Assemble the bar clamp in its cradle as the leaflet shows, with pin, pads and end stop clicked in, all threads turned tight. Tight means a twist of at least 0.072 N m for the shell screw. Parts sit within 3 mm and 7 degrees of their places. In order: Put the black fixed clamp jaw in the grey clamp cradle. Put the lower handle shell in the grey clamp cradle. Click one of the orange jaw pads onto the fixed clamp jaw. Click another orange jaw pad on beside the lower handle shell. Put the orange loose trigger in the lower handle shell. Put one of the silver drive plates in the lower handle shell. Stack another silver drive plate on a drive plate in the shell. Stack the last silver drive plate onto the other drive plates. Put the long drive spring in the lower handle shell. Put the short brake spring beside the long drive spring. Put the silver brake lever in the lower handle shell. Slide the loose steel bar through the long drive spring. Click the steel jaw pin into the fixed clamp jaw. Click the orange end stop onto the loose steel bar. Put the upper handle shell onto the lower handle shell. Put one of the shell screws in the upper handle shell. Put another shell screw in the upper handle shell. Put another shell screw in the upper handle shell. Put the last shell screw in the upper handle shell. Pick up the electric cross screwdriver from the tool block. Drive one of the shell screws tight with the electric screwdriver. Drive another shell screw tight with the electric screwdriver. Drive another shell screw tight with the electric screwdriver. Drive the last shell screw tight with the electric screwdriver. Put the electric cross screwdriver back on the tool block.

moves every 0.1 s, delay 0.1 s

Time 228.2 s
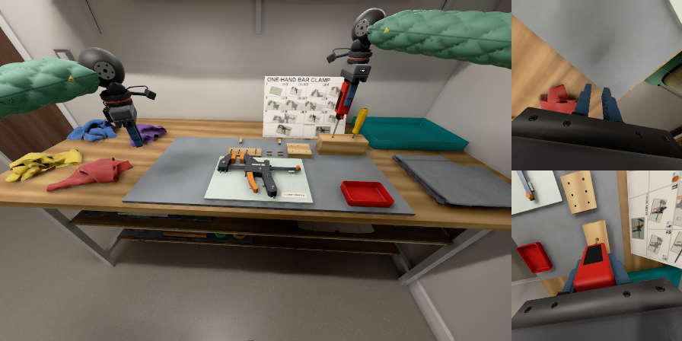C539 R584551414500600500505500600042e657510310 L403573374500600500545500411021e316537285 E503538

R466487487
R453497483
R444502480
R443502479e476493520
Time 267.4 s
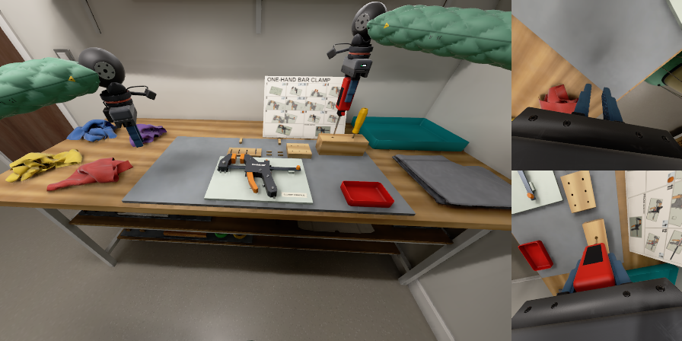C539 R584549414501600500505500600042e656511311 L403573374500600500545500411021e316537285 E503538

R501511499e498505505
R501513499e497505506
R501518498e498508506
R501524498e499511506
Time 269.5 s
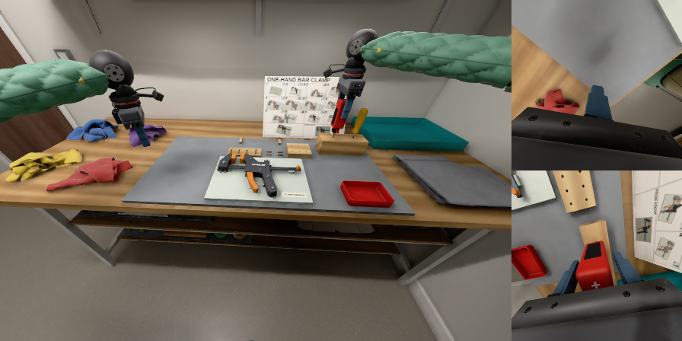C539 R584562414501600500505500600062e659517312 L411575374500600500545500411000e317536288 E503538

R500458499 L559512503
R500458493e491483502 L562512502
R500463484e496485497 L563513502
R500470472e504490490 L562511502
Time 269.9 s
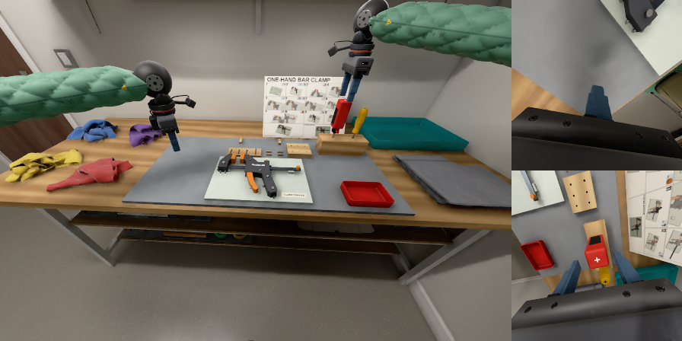C539 R584546413501600500505500600062e656511310 L435581375499600500545500411000e327532305 E503538

R499480459e512497484 L563512502
R499487453e515500481 L561513502
R498490453e515501481 L557512502
R498493461e511501486 L545513501
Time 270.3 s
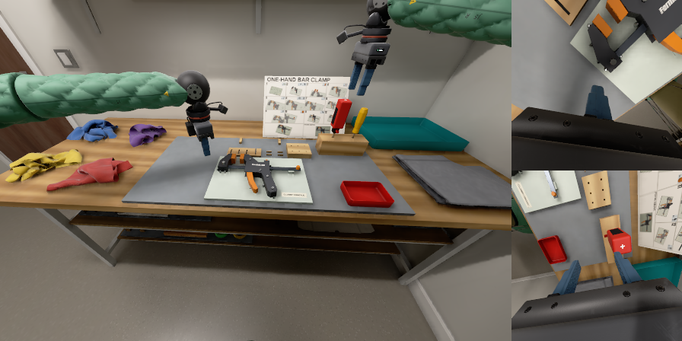C539 R583538397501600501505499600062e661507302 L460586377499600500545500411000e342528324 E503538

R498494471 L527515501
R498496482 L511514500
L502507500
R498498497
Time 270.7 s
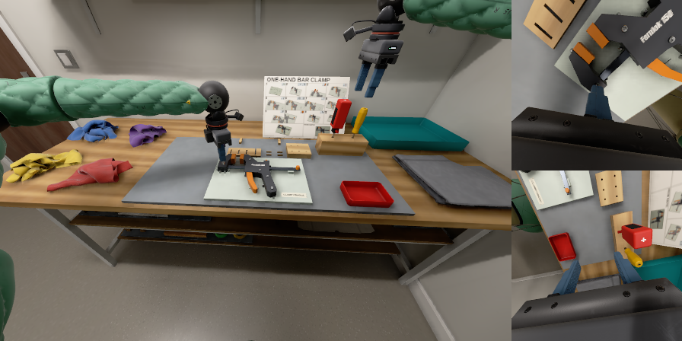C539 R582537387500600500505500600062e666508296 L470592377499600500545500411000e352529333 E503538

hold
hold
hold
hold
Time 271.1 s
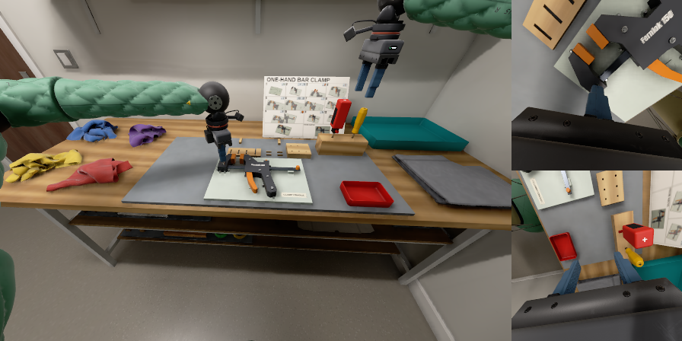C539 R583537387500600500505500600062e666508295 L470592377500600500545500411000e352529333 E503538

R497498499 L498499499
hold
L498499499
hold
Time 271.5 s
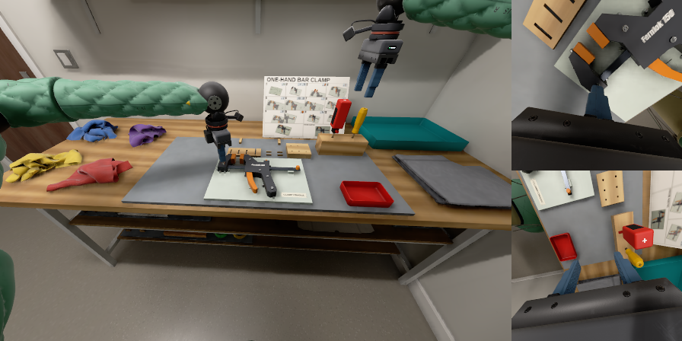C539 R582537387500600500505500600062e666507296 L470592377500600500545500411000e352529333 E503538

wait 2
L499500499
L499502499
L499504499
L500504499
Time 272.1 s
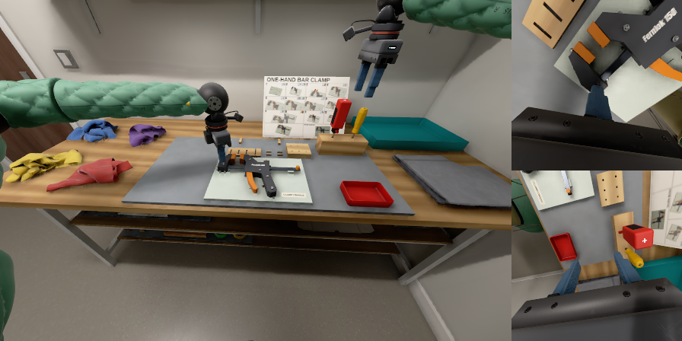C539 R582537387500600500505500600062e666507296 L469593377500600500545500411000e351529333 E503538

L500504499
L500503499
L499505499
L499506499
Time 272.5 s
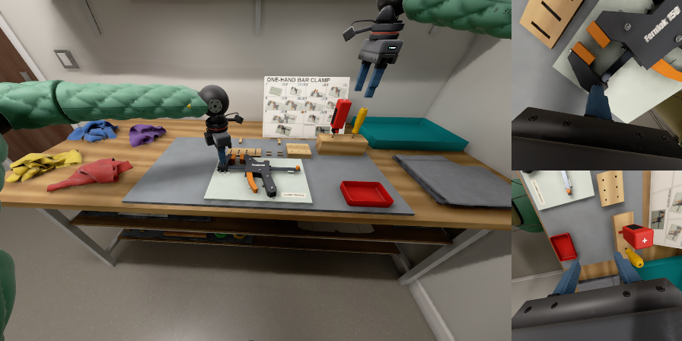C539 R582537387500600500505500600062e666508296 L469594378500600500545500411000e351530333 E503538

hold
L499499499
hold
hold
hold
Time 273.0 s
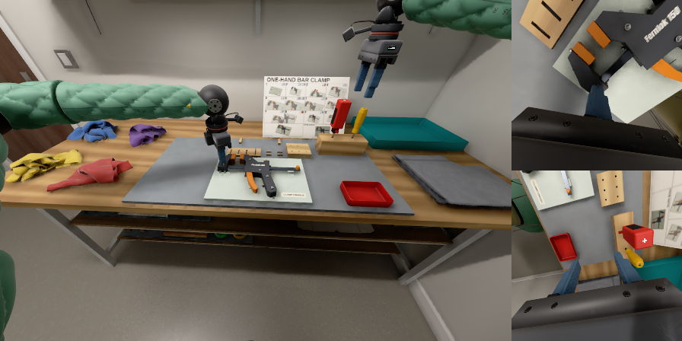C539 R582537387500600500505500600062e666508296 L469594378500600500545500411000e351530333 E503538

hold
hold
hold
L500491499
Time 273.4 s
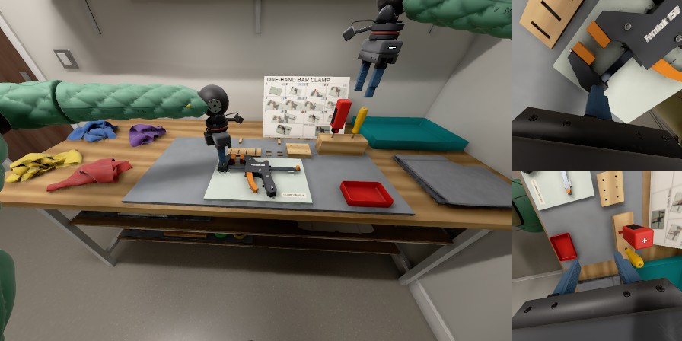C539 R582537387500600500505500600062e666507296 L469594377500600500545500411000e351530333 E503538

L500482499
L496472498
L489469497500500500540
L473474494
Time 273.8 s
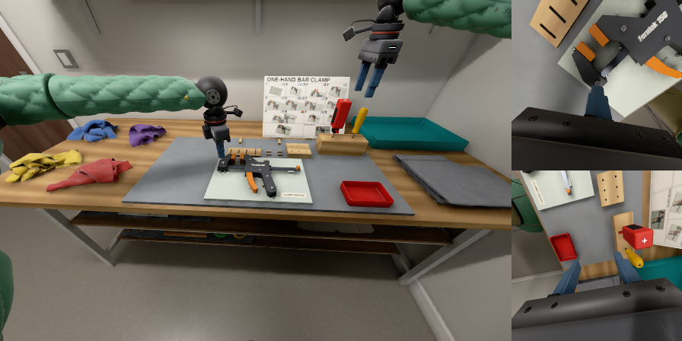C539 R582537387500600500505500600062e666507295 L468587377500600500545500411000e351528332 E503538

L457483493e471501472
L447490491e465506465
L446491491e466509464
L446491491e467511463
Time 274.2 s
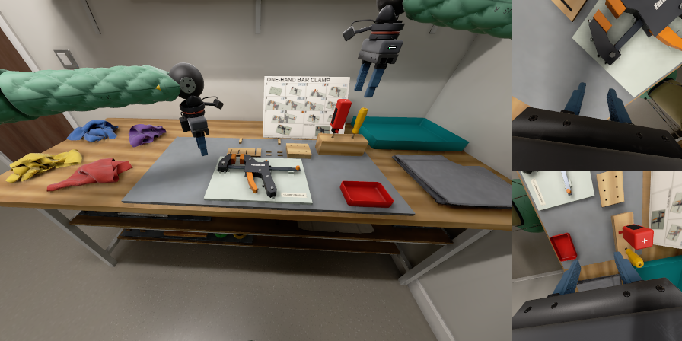C539 R582537387500600500505500600062e666507296 L451580374500600500545500411040e340527321 E503538

L447491492e470511463
L449492491e473512464
L452493492e477510466
L463493493e484508475
